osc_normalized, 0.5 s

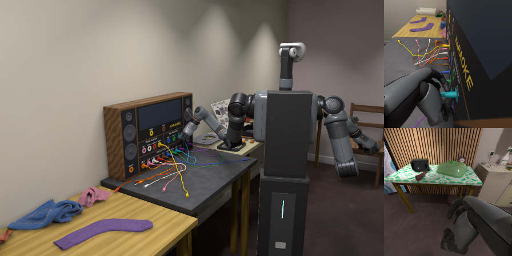R 309 -497 136, 48 -24 -84, -61 -78 -13, 10, tips 17 28 107, 26 65 109, 6 44 75, -13 40 67. L 444 614 126, 34 50 -80, 94 -15 30, 3, tips 17 -33 107, 25 -61 108, 6 -43 69, -13 -41 62. Base. Camera -1495 157 702, 95 19 -25, 19 -98 -1

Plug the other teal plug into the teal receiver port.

[0.004, 0.000, -0.002, 0.000, 0.000, 0.000, 0.79, 0.000, 0.000, 0.000, 0.000, 0.000, 0.000, 0.000, 0.000, 0.000, 0.000, 0.000, 0.000, -0.104, -0.058, 0.133, 0.020, -0.027, -0.003, 0.78, -0.001, 0.005, -0.003, -0.001, -0.005, -0.002, 0.000, 0.002, 0.033, 0.001, -0.003, 0.013, 0.000, 0.000, 0.000]
